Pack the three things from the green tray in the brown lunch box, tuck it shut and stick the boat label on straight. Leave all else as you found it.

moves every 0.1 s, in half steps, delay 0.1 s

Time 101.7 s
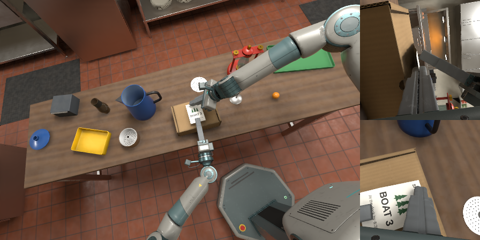C570 R492703341442581512519500598000e603606348 L499702321485507599499400507000e460691186

R503514497
hold
hold
hold
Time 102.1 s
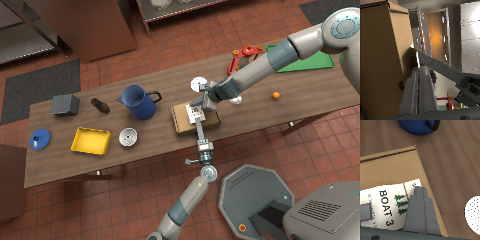C570 R492705341442580512520500598000e602607348 L499702321485507599499400507000e460691187

L501502499500500500510
hold
hold
hold
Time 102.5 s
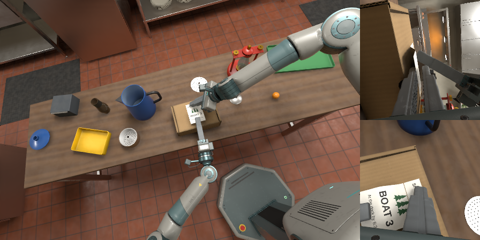C570 R492705341442580512520499598000e602607348 L499702321485507599499400507010e460691187

L503500497
R504510499 L503498491
L506496480
L510494467
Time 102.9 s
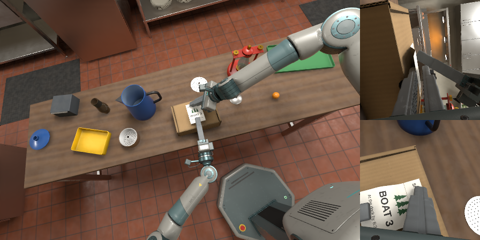C570 R492705341442580512520499598000e602607348 L499702321485507599499400507010e460691186

R503512500 L514492449
L516492435
R503506500 L516488426
R503498497 L516482421e492476442
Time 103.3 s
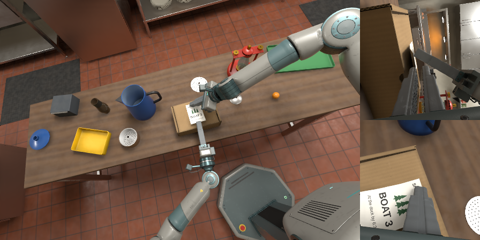C570 R492705341442580512519500598000e602607348 L501701314484507599499400507010e460690181

R506494486 L516476421e491470443
R510494467 L518474422
R512498459 L515476433
R511510469 L514482446
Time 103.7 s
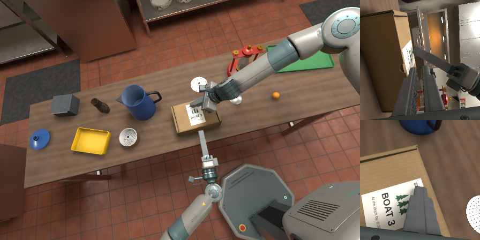C570 R492704339442581512519500598000e602607348 L503698302484507599499400507010e458686172

R507518484 L508488466
hold
L504498493
hold
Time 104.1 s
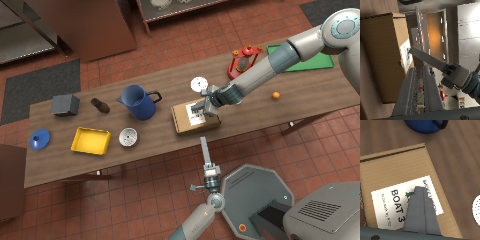C570 R493705336442580512520499598000e603608349 L505695295485507599498400507010e458683166

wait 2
R503506497
R504498496
R507494484e499486496
R511494466e494488494
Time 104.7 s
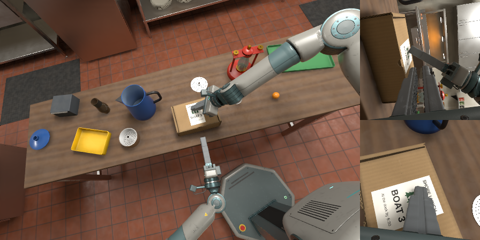C570 R493705335442580512520499598000e603608349 L505695294485507599499400507010e458683166

R511498460 L501500499
R508512469
R506518483
hold
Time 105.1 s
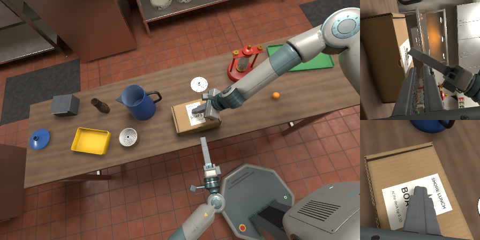C570 R495705330442581512520499598000e602607348 L505695294485507599499400507010e458683166

hold
hold
hold
hold
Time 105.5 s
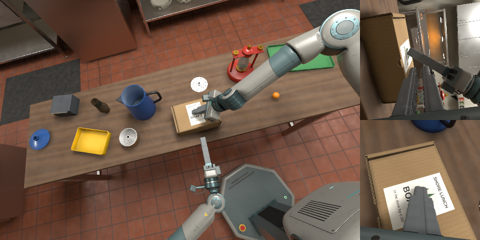C570 R495705330442580512520499598000e602609348 L505695294485507599499400507010e458683166

R504506496
R504498496
R507494484
R511494466
R511498460e494498497
R508512469e491506497
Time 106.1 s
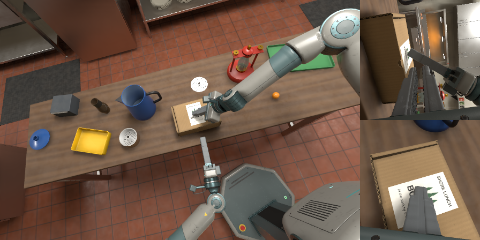C570 R495704327442581512520500598000e602608348 L505695294485507599499400507010e458683166

R506518483
hold
hold
hold
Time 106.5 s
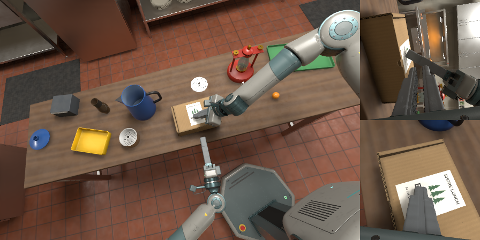C570 R496705324442580512520499598000e601609348 L505695294485507599499400507010e458683166

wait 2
R504506496
R504498496
R507494484
R511494469
R511500463
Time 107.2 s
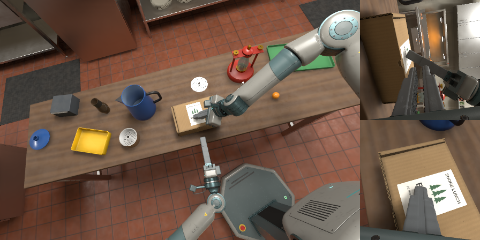C570 R496705323442581512519500598000e601609348 L504695294485507599498400507010e458683166

R510512473
R506518486
hold
hold
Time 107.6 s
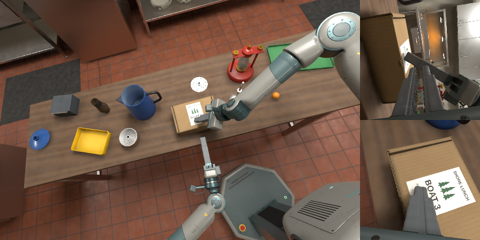C570 R497705319442581512520499598000e601610348 L505695294485507599499400507010e458683166

hold
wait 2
R503504497e496490496
R503490497
R503476497
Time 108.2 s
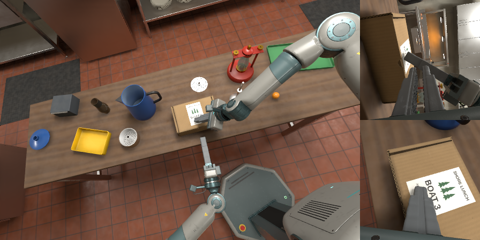C570 R497705319442580512520499598000e601610348 L505695294485507599499400507010e458683166

R501460499
R503462500
R503474500
hold
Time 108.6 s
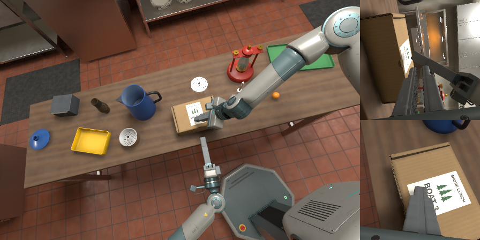C570 R497700319442581512520500598000e601606347 L505695294485507599499400507010e458683166

hold
hold
hold
R510490499500500500540 L491500494500500500540
R518476496500500500540e516474501 L476496490500500500540
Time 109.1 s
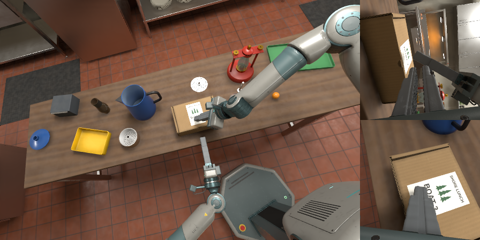C570 R497699319442581512519500598000e602605347 L505695294485507599499400507010e458683166

R537452491500500500540e530454501 L449492481500500500540
R549430487500500500540e547432501 L429486472500500500530
R564412484e559420500 L411484465
R568402483e568414497 L402482463
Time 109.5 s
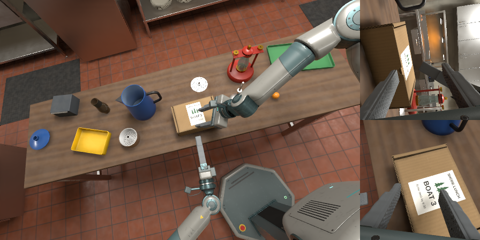C570 R502693318442581512520500598080e605599347 L498694292484507599498400507080e456676161

R568406483e568418494 L404482464
R561416484e562426491 L412486467
R548436488e551442491 L433490474
R534456491e535460493 L453494482
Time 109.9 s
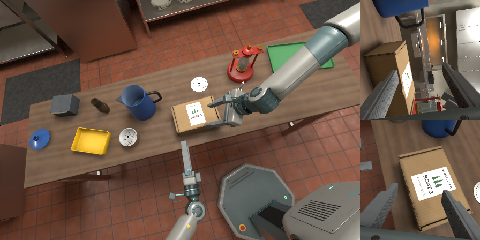C570 R511680316442581512520500598080e616586347 L484691287485507599498400507080e452659151

R520476494e521478496 L474496489
Re510488499
hold
hold
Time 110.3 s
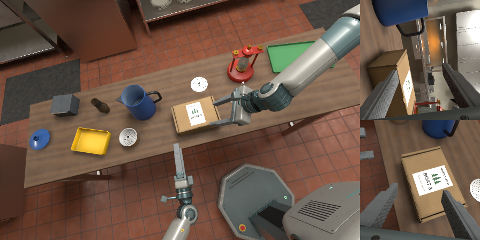C570 R516672315442581512520500598080e620581346 L476690284485507599498400507080e452653148

hold
R503502500
hold
hold
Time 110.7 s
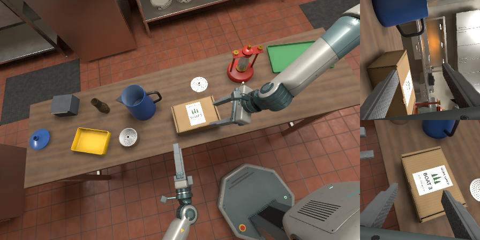C570 R516672315442581512519500598080e621581346 L476690284484507599498400507080e452653148

R503502500
hold
hold
hold
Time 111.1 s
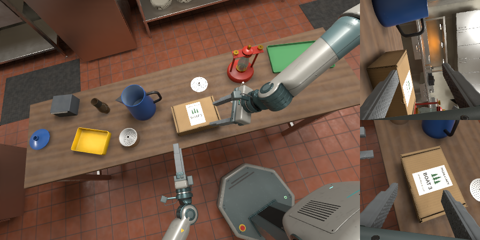C570 R516672315442581512519500598080e621581346 L476690284484507599498400507080e452653148

done
